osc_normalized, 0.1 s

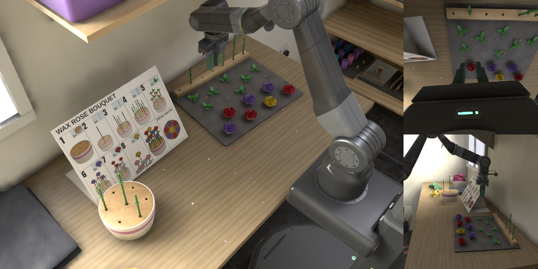R 656 -48 1032, 0 1 -100, 0 -100 -1, 24. Base. Camera -121 824 1988, 45 -47 -76, -72 -69 0

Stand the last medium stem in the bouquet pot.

[0.062, -0.140, -0.005, 0.000, 0.000, 0.000, 0.56, 0.000, 0.000, 0.000]
